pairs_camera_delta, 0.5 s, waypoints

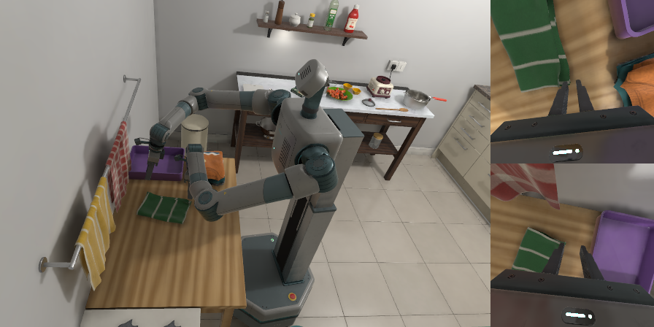R -474 52 1578, -37 72 58, -12 -66 74, 40. L -272 157 1617, -16 82 55, 15 -53 83, 20. Base. Camera 1238, 13 -75 -65

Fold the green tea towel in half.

R: position x=+0 y=+0 z=-1 | L: position x=-5 y=-28 z=-55 rotation rx=+5.9 ry=+1.1 rz=-0.3 | base forward=+0 left=+0 turn_left=+0.0
